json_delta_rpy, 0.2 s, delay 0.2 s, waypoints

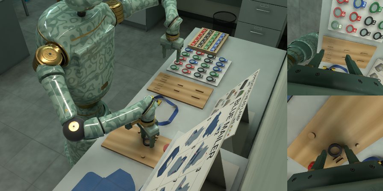R 502 -173 26, 0 0 -100, -89 45 0, 56. L 393 285 152, 0 0 -100, 100 -1 0, 68. Base. Camera 898 -881 1049, -37 63 -68, 87 49 -2

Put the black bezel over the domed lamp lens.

{"right": {"position": {"x": 0.0, "y": -0.1, "z": 0.1}, "grip": 0.45}, "left": {"position": {"x": 0.0, "y": -0.6, "z": 0.3}, "rotation": {"roll": 0.2, "pitch": 0.0, "yaw": 0.0}}, "base": {"forward": 0.3, "left": 0.4, "turn_left": 0.0}}
